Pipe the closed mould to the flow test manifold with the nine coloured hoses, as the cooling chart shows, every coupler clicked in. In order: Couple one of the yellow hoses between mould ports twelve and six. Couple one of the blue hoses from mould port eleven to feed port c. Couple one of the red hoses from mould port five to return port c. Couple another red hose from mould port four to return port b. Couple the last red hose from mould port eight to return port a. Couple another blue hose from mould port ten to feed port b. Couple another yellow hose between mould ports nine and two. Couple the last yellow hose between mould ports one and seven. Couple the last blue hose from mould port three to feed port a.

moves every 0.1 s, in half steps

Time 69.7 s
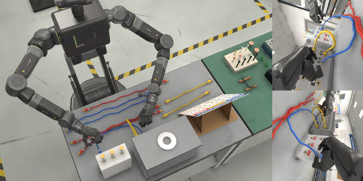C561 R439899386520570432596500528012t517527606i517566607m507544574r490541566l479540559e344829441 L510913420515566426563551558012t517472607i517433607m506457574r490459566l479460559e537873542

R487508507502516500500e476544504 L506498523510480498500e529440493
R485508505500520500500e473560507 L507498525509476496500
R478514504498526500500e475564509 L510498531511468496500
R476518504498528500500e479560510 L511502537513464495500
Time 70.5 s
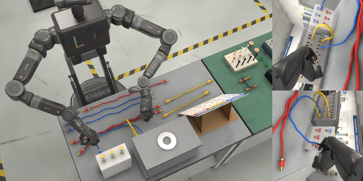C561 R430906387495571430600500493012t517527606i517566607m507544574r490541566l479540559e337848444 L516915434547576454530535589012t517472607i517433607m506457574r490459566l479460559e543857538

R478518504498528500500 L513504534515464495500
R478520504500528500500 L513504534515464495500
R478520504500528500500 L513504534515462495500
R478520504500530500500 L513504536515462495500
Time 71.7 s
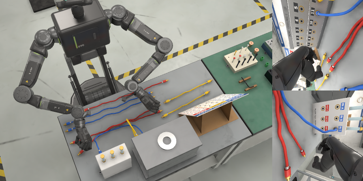C561 R415920388457571444579500438012t517527606i517566607m507544574r490541566l479540559e342863446 L526920457562575524458506590012t517472607i517433607m506457574r490459566l479460559e536860525

R486524503500528502500e528514497 L516516532515462495500
R490522502500520500500 L513520524511470496500
R496522503 L507524517508480499500
R496514501 L502518510504490499500
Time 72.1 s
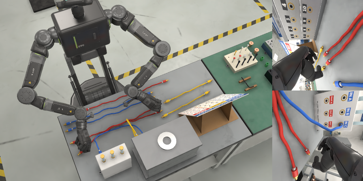C561 R413925388450571450571500430012t517527606i517566607m507544574r490541566l479540559e346865446 L528924462557571541442500581012t517472607i517433607m506457574r490459566l479460559e532863521

L501508504
hold
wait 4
R500498500 L500498500
hold
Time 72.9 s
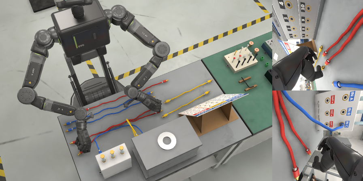C561 R413925388451571450571500430012t517527606i517566607m507544574r490541566l479540559e346866446 L528925462557571542441500581012t517472607i517433607m506457574r490459566l479460559e532864521

hold
hold
R500508502 L497508507498504498500
R500518502 L496520511495508495500
R498526502500498500500 L496526513493508495500
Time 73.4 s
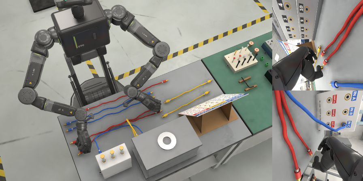C561 R413928388451571450571500430012t517527606i517566607m507544574r490541566l479540559e347867446 L528928463560571538444503583012t517472607i517433607m506457574r490459566l479460559e532865522

R498524502 L496524511493508495500
R498522502500498500500 L498522509493508497500
R500520502498498500500 L497522507493508497500
R500518502 L499518504493506497500
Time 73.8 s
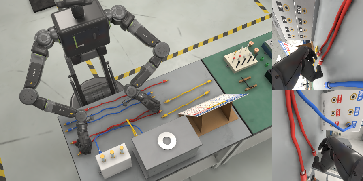C561 R413933388451571449572500431012t517527606i517566607m507544574r490541566l479540559e347869447 L527933463563571532448508585012t517472607i517433607m506457574r490459566l479460559e532867524

R500518502500498500500 L497516505495506497500
R498514500 L496512509497504496500
R498512500 L496508511
R500510502 L498508509
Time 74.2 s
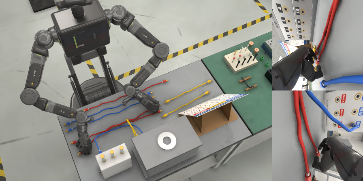C561 R413936388451571448573500432012t517527606i517566607m507544574r490541566l479540559e348871448 L527935464565570529450510586012t517472607i517433607m506457574r490459566l479460559e532869525

R500508502 L499508504
R500504502
Rt500501500
hold
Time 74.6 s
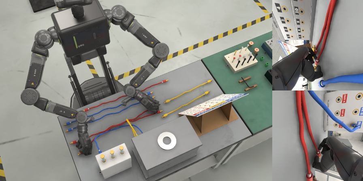C561 R413937388452571448573500432012t517528606i517566607m507544574r490541566l479540559e348871448 L527936465565570529450510586012t517472607i517433607m506457574r490459566l479460559e531870525

Rt501501501i500500501
Lt501500500
Rt501504501i500497501 Lt501497500i501504500
R498498502t501505500i501495500 Lt501496500i501505500
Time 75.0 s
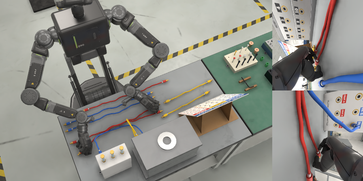C561 R414937388452571448573500432010t517529607i517565608m507544574r490541566l479540559e348871448 L527936465565570529450510586010t517471606i518435608m506457574r490459566l479460559e531870525

Lt501496500
Ri501495500 Lt501497500i500505500
Ri500495500 Li500505500
R498498502t500497500i500499500 Lt500498500i500505500
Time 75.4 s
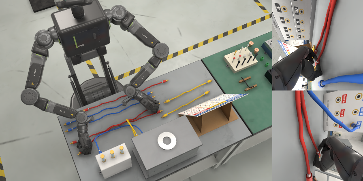C561 R414936388452571448573500432005t517532607i518560608m507544574r490541566l479540559e348871448 L527936465565570529450510586005t517468606i518440608m506457574r490459566l479460559e531870525

Rt501503497i501495497m500500499r500500498l500500499 Lt500501499i500501499
Rt501509495i502491494m500500497r500500497l500500497 Lt501496498i501505497m500500498r500500498l500500499
Rt501509496i501493496l501500497 Lt502492496i502508495m500500497r500500497l500500497
Rt500504498i500496498m500500497r500500497 Lt501495498i501505498m500500497
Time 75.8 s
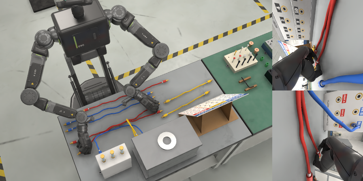C561 R413936388452571448573500432004t518533606i518559607m507544571r490540563l479540557e348871448 L527936465565570529450510586004t517467606i519441607m506457572r490459564l479460557e531870525

Rm500500497r500500497l501501498 Lt501494498i501506498m500500497r500500497
Ri501496498m500500497l500500498 Lm500500497r500500497l501499498
Rm500500497r500500497l500500498 Lm500500497l501499498
Rm500500497r500500497l500500498 Lm500500497r500500497l500499498
